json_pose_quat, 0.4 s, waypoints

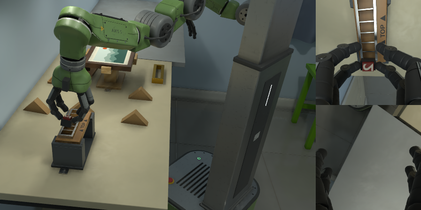R 364 -110 97, 0 -1 -100, 34 94 -1, 126, tips 18 -74 147, 18 74 147, -18 74 147, -18 -74 147. L 74 744 153, 14 0 -99, -83 -55 -12, 22, tips 18 19 146, 18 -19 146, -18 -20 147, -18 20 146. Base. Camera -592 1201 672, 54 -67 -52, -74 -66 9
{"right": {"position": [0.364, -0.110, 0.097], "rotation": [0.000, -0.171, -0.985, 0.003], "gripper": 0.126, "thumb": [0.018, -0.074, 0.147], "index": [0.018, 0.074, 0.147], "middle": [-0.018, 0.074, 0.147], "ring": [-0.018, -0.074, 0.147]}, "left": {"position": [0.074, 0.744, 0.153], "rotation": [0.034, -0.879, 0.473, -0.059], "gripper": 0.022, "thumb": [0.018, 0.019, 0.146], "index": [0.018, -0.019, 0.146], "middle": [-0.018, -0.020, 0.147], "ring": [-0.018, 0.020, 0.146]}, "base": [0.000, 0.000, 0.000]}

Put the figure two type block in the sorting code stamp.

{"right": {"position": [0.365, -0.110, 0.096], "rotation": [0.001, -0.171, -0.985, 0.003]}, "left": {"position": [0.078, 0.747, 0.133], "rotation": [0.035, -0.889, 0.453, -0.058], "index": [0.018, -0.019, 0.147], "middle": [-0.018, -0.013, 0.145], "ring": [-0.018, 0.014, 0.145]}}
